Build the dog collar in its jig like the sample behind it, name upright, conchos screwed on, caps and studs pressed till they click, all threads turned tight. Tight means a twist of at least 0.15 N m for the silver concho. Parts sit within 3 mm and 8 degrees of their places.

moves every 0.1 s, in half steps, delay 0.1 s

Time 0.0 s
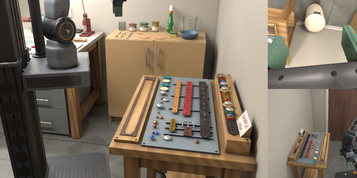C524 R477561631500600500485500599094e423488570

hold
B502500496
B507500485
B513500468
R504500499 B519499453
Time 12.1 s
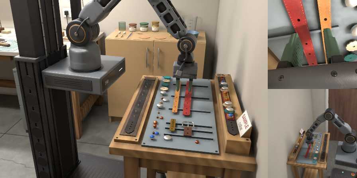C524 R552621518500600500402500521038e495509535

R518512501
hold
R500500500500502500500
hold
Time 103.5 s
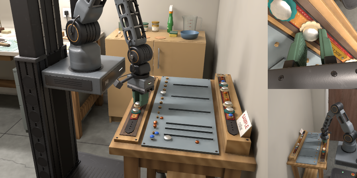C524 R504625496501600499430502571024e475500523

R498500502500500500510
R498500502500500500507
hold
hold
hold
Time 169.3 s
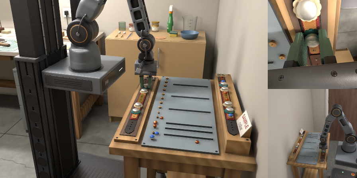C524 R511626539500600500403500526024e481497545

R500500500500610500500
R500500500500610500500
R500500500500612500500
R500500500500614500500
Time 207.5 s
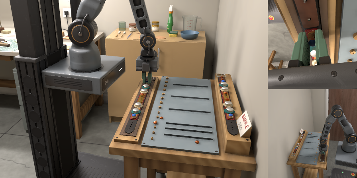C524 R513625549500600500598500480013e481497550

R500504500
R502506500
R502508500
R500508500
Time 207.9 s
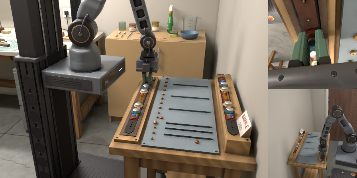C524 R513626549500600500598500480013e482497550

R500508500
R500506500
hold
hold
R500502500
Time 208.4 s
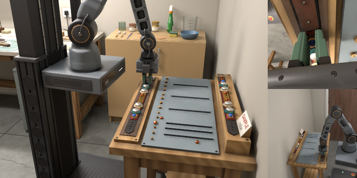C524 R513627549500600499598500480013e483498550

R500500500502500500510
R500500500502502500507
hold
hold
R500498500
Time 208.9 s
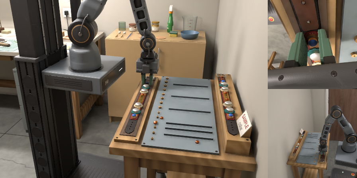C524 R513627549500600500598500479023e483498550

R500490500500498500500
R500482500
R500486500
hold
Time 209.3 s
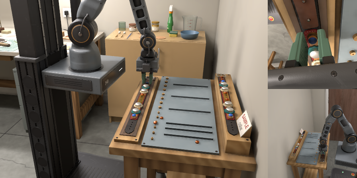C524 R514625549500600500598500480020e481497550

hold
R500500500500500500480
hold
hold
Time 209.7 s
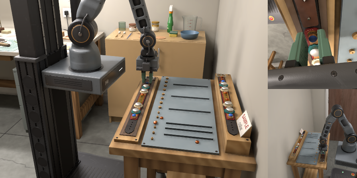C524 R513624549500600500598500480020e480496550

hold
hold
hold
hold
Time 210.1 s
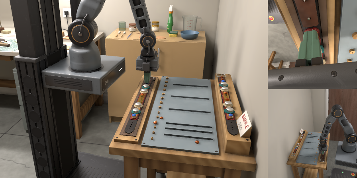C524 R513624549500600500598500480000e480496550

R500504500
R500508500
R500510500
R500514500
R500518500498500500500
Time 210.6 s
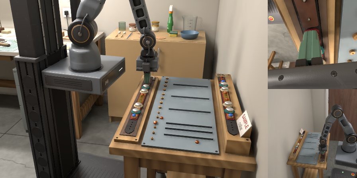C524 R513625549500600500598500480000e481497550

R498522500
hold
hold
R500502500
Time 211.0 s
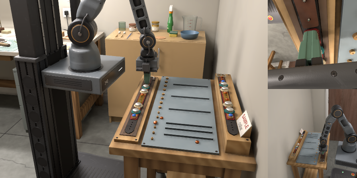C524 R513625549501600499598499480000e482497550

R501486494502498500524
R503476469502484500500
R507476440500470500500
R514486417500458500500
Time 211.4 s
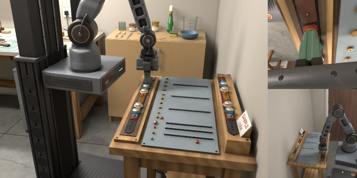C524 R514623546501600500599499485000e479496549

R516496406500450500500
R515500401500448500500
R517500398498446500500
R517500398498446500500
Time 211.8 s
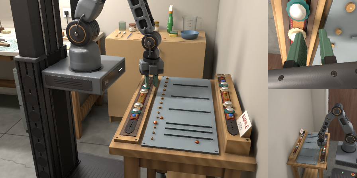C524 R517621527501600500598499520024e479496540

R515500401498448500500
R517500400498448500500
R517500400498446500500
R517502400500446500500
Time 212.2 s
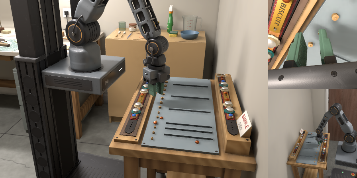C524 R521621505501600500583499556024e480500529

R515502401500448500500
R514502407498448500500
R514504417498448500500
R511516440498454500500
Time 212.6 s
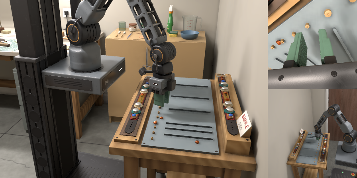C524 R524621483500600500554499584024e482506518

R506524463498462500500
R503516483498478500500
hold
R500500500
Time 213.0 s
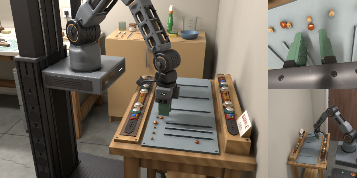C524 R526625474500600500529500596024e485511513

R500500502500500500500
hold
R500502500
R498514500
R498526500
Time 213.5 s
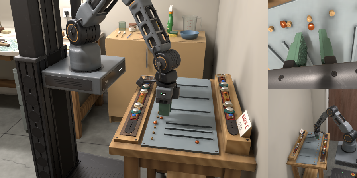C524 R526625474500600499529500596024e485511513

R500526500
R500520500
R500512500
R500506500
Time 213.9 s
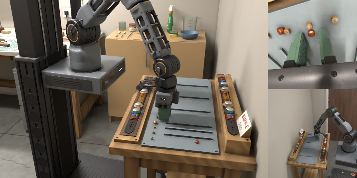C524 R525630474500600499529500596024e487514511

R500502500
hold
R500500500500500500476
hold
hold
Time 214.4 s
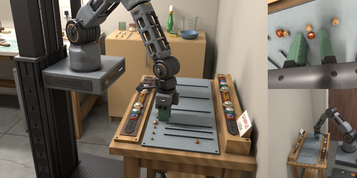C524 R525631474500600499529501596024e487515511

hold
hold
hold
hold
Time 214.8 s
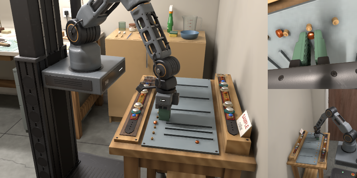C524 R525631474500600499529501596011e487515511

hold
R500490500
R499478504500502500500
R496468525500514500500
R496464551500526500500
R493474576500536500500
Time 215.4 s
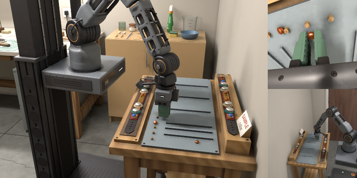C524 R525626476500600499533501594011e485511513

R490490593502544500500
R489498601502546500500
R489500601502546500500
R489500601500546500500
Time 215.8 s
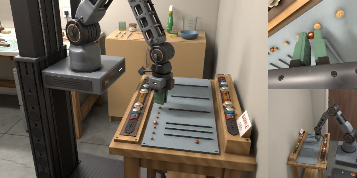C524 R523623492500600499557500582011e483504524

R489500601500546500500
R490500603502548500500
R489500601502548500500
R489500601502546500500
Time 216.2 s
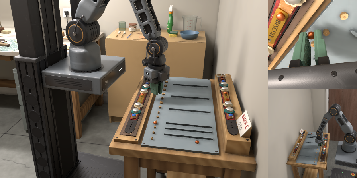C524 R521623517500600499584500554011e482500535

R489500601502546500500
R489500601502548500500
R491500601502548500500
R490502595502546500500
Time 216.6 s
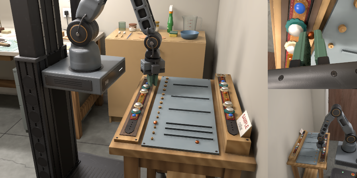C524 R518623537500600500597500526011e481497546

R491504586500544500500
R494510564500540500500
R497516543502534500500
R499512522502520500500
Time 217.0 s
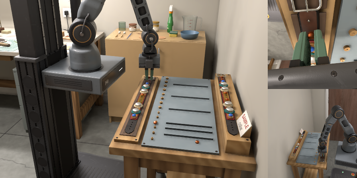C524 R516624558501600499599499488011e481497555

hold
hold
hold
hold
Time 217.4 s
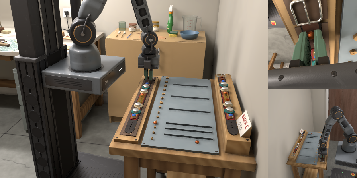C524 R516626560501600500598499480011e483498557

R502502500
R502506500500500502500
R500508498
R500510498
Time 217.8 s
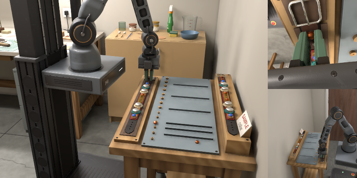C524 R516627560500600500598500480011e483498557

R498512500
R500512500
R498514500
R498518500
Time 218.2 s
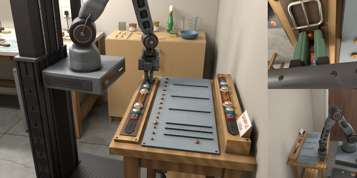C524 R516628560500600500598500480011e485499557

hold
hold
R498510500
R498504500500500500510
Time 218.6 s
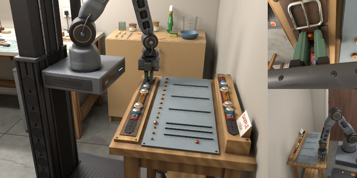C524 R516628560500600500598500480011e486500557

R498502500500500500507
hold
hold
hold
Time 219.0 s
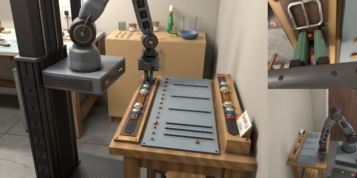C524 R516628560501600500598499480013e485499557

hold
hold
hold
R498492500
R499482494500500500507
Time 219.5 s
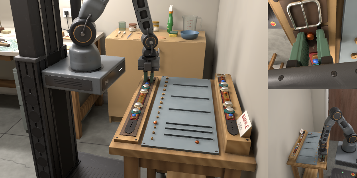C524 R516628560500600500598500480018e485499557

R508472470
R515468443
R522478418
R524494403
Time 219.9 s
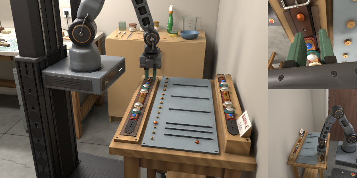C524 R518622552501600500598499480024e481497553

R527500397
R526500395
R526500395
R526502395
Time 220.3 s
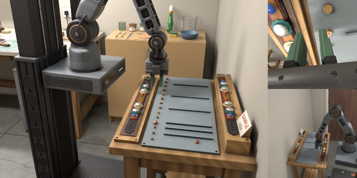C524 R524622529501600501598500480024e482498542

R528502394
R528502394
R526502395
R526502395
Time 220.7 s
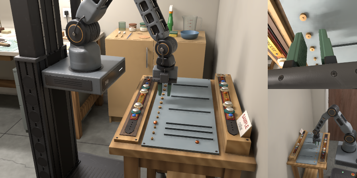C524 R530622506500600501598500480024e485503531

R528500392
R528500392
R526502395
R527502397498500500500
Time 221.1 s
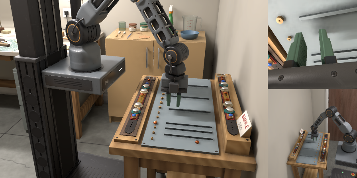C524 R536622483500600501598500480024e488510519

R528500394
R527500397
R526502395
R528502394
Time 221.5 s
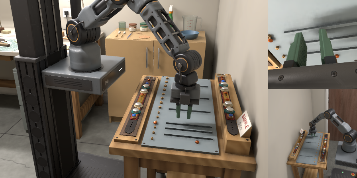C524 R541622463500600500598500480024e491521508

R527502401
R523502413
R518510432
R513518453
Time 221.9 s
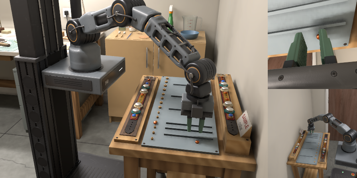C524 R547622440500600500598500479024e494538498

R507514479
R503504495
hold
hold
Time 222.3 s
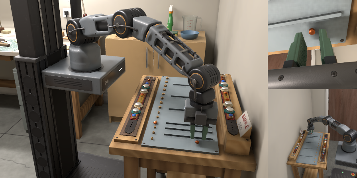C524 R548624435500600500598500480024e494547495

R500514500
R500526500
R500528500
R500520500
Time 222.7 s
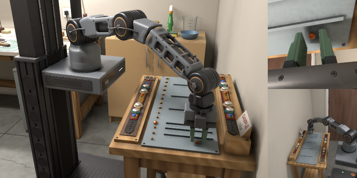C524 R548628435500600500598500480024e495548495

R498512502
R500506500
hold
hold
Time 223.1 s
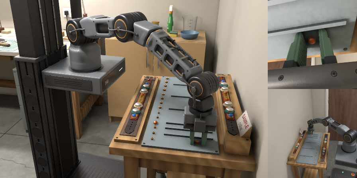C524 R548630436500600500598500480024e495550495

R500500500500500500476
hold
hold
hold
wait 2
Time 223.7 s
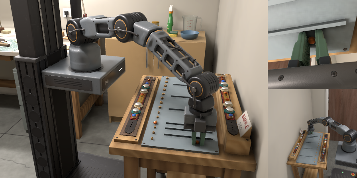C524 R548631436500600500598500480012e495550495

hold
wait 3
R500490500
R499478504
R494466527
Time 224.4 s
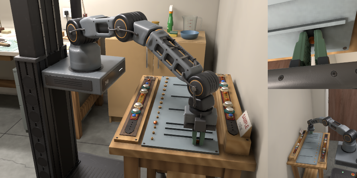C524 R548629436500600500598500479011e495550495

R486464553
R480474578
R474490593
R471498602
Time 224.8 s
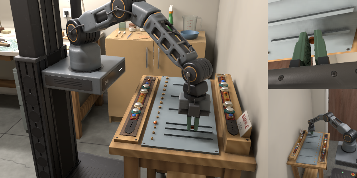C524 R544623449500600499598499479011e493534500

R471500604
R472500606
R471500602
R471500602
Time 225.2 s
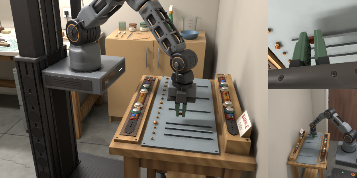C524 R538623471501600499598499480011e490518511

R473502601
R473500601
R473500601
R473500601
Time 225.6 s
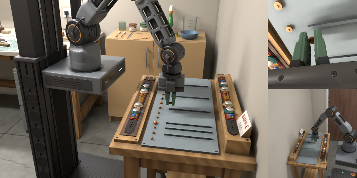C524 R532623493500600499598499480011e488508522

R471500604
R471500604
R473500599
R475500599
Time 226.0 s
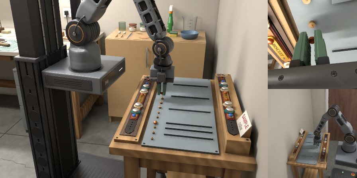C524 R526623516500600499598499480011e485502533

R473500601
R473500601
R475500601
R476500595
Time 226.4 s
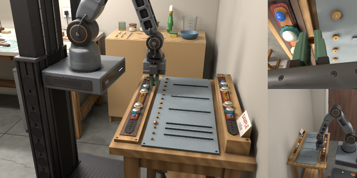C524 R520623538500600499598499480011e482498544

R477502587
R484510565
R491516544
R495512523
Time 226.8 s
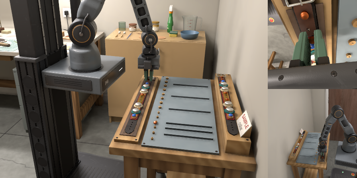C524 R515625555500600499598499480011e481497553

hold
hold
hold
hold
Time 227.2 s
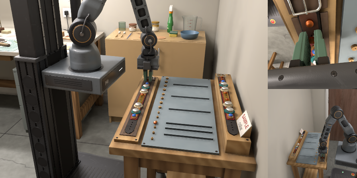C524 R515626556500600500598500480011e482497554

R502504500
R502506500
R500508500
R500510500
R500512500
